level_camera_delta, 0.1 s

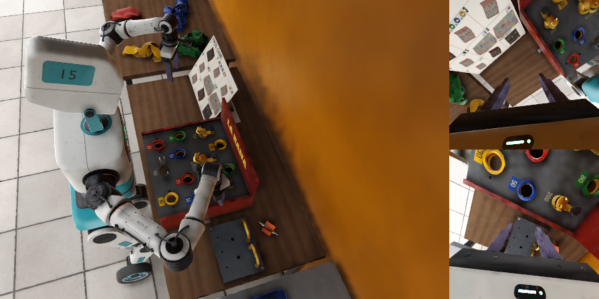R 26 1220 539, 4 100 -6, 82 0 58, 62. L -173 1071 1138, 0 100 0, -22 0 -98, 80. Base. Camera 1400, 5 83 56, 100 -6 0

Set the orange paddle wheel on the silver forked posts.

R556509473497490497500 L500500500500500500500 B500500500
